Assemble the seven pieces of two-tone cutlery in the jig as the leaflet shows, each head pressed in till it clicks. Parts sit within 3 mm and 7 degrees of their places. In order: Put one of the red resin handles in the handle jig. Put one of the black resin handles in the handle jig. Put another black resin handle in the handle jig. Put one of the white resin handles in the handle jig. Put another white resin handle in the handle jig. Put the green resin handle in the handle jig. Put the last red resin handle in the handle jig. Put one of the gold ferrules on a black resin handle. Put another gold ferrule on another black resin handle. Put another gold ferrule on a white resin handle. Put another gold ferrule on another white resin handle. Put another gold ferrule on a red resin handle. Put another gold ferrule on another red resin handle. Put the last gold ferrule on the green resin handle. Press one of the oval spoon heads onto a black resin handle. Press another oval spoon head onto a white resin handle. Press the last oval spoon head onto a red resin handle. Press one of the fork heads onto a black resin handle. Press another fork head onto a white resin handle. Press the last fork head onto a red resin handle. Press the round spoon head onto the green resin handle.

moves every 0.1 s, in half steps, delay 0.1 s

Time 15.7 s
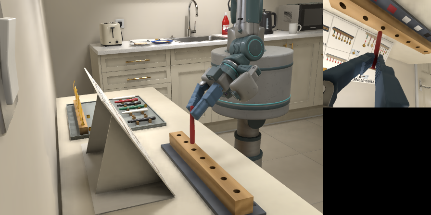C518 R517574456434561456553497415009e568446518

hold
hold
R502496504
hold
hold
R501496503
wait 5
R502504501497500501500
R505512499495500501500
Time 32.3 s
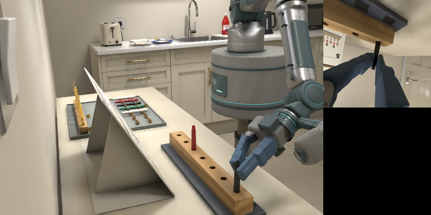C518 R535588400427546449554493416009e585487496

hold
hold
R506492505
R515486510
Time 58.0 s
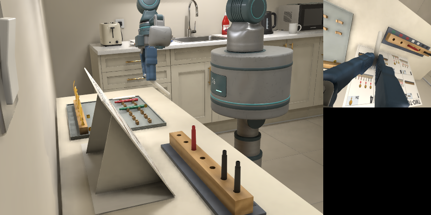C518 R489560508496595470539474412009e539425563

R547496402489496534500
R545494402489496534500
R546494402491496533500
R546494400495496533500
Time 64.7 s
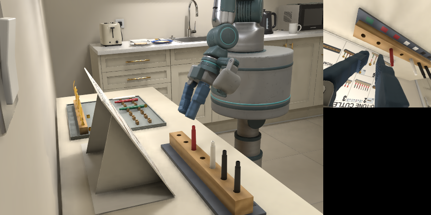C518 R514581476459586469552494415022e558439527

R463500603510504469500
R463502605508504468500
R463502605508506468500
R466504606507506470500
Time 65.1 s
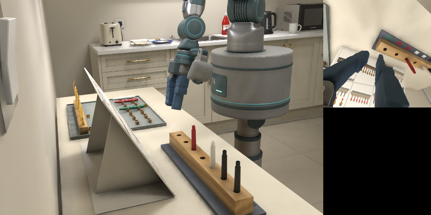C518 R505581498479595476548489413022e545433541

R465506608508504470500
R465506607510504469500
R462506606510504469500
R460506603511504470500
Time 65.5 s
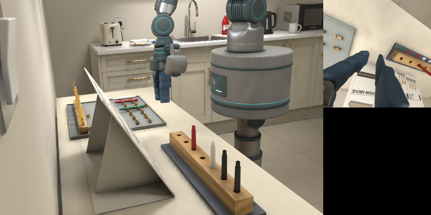C518 R497582520501598482542483411022e533433555

R460504600510502472500
R458504600510500472500
R456506601512498473500
R454508600513496475500
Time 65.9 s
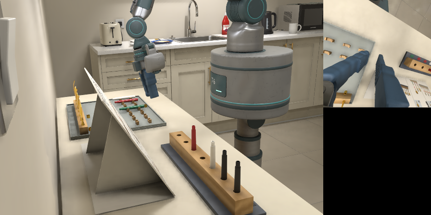C518 R488583542523597488537480409022e520438567

R454510598513496475500
R453510597515496476500
R450512598515496478500
R450512598516496481500
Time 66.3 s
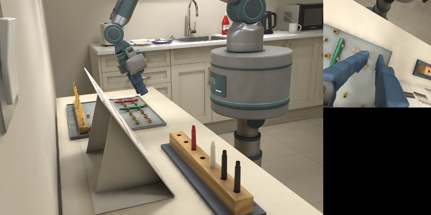C518 R477585564541591498536482408022e508448577

R450512596518496482500
R450512596517498484500
R450514596518498486500
R448514595517500488500
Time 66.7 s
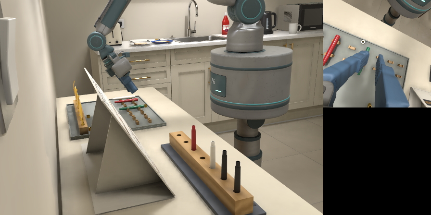C518 R466588586553584508535487407022e498462586

R448514593517502492500
R449514593515502496500
R448516593514504497500
R451516586513506499500
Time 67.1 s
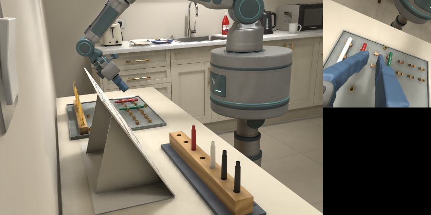C518 R455591607559579515532494405022e491477595

R457518576510504502500
R465518560
R473518544
R482516530
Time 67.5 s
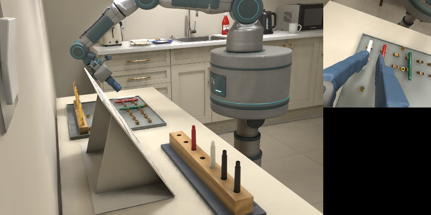C518 R446595622560578517529499404022e488491604

R491514516
R496510507
hold
hold
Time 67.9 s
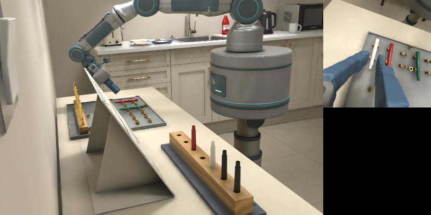C518 R444598626559578518529499404022e487498606

hold
hold
hold
R504496495
hold
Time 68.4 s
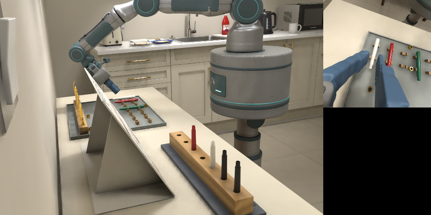C518 R444598626559579518529500404022e487499606

hold
hold
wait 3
R504510499
R504522501
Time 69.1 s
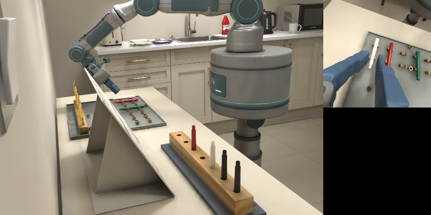C518 R444598625559579518529500404022e487498606

R503534503501500503500
R503538505
R503530503499502502500
R502518501
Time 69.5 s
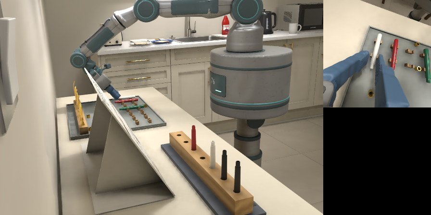C518 R444606626559579518529500404022e487504606

R502506501
hold
hold
hold
R502496499500498500478
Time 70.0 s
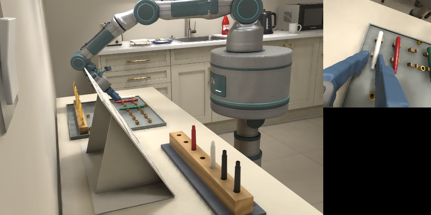C518 R444608627558579517528500404022e487507607

hold
hold
R504498499
R504492499
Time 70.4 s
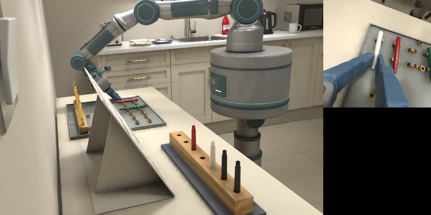C518 R444608627558579518529500404009e487507607

R504480499
R504468499
R502464499
R503472499
